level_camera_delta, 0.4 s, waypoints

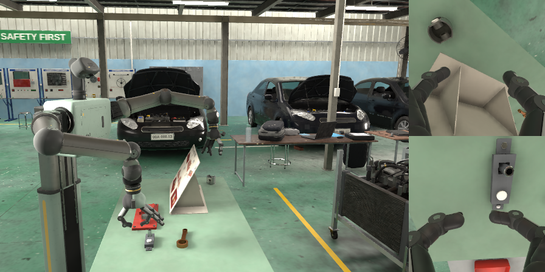R -271 601 1209, 4 100 0, 99 -4 16, 30, tips 0 -25 128, 23 103 129, 0 23 131, -23 103 129. L 69 471 1924, 7 97 -22, 61 -22 -76, 71, tips 0 45 145, 23 -101 131, 0 -44 147, -23 -101 131. Base. Camera 684, 0 19 98, 100 0 0

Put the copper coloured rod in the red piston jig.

R633527522500518498499t500500500i500500500m500500500r500500500 L478600571496451525501t500500500i500498498r500498498 B500500500
